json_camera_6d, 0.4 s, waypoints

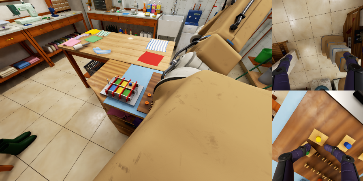R 329 -82 683, -1 64 76, 28 74 -62, 32, tips 0 -25 146, 0 24 146. L -443 306 39, 0 64 77, 50 -67 55, 126, tips 0 75 146, 0 -74 147. Base. Head -60 50. Camera 566, 0 -64 -77
{"right": {"position": [0.329, -0.082, 0.683], "rotation": [0.960, -0.209, 0.185, 0.279, 0.735, -0.618], "gripper": 0.032, "thumb": [0.000, -0.025, 0.146], "index": [0.000, 0.024, 0.146]}, "left": {"position": [-0.443, 0.306, 0.039], "rotation": [-0.866, -0.384, 0.322, 0.501, -0.665, 0.554], "gripper": 0.126, "thumb": [0.000, 0.075, 0.146], "index": [0.000, -0.074, 0.147]}, "base": [0.000, 0.000, 0.000], "head": [-1.045, 0.874]}

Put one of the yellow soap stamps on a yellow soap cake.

{"right": {"position": [0.329, -0.046, 0.722], "rotation": [0.961, -0.212, 0.180, 0.278, 0.736, -0.617], "gripper": 0.032, "thumb": [0.000, -0.025, 0.146], "index": [0.000, 0.024, 0.146]}, "left": {"position": [-0.443, 0.306, 0.039], "rotation": [-0.866, -0.383, 0.322, 0.501, -0.665, 0.554], "gripper": 0.126, "thumb": [0.000, 0.075, 0.146], "index": [0.000, -0.074, 0.147]}, "base": [0.000, 0.000, 0.000], "head": [-1.044, 0.874]}
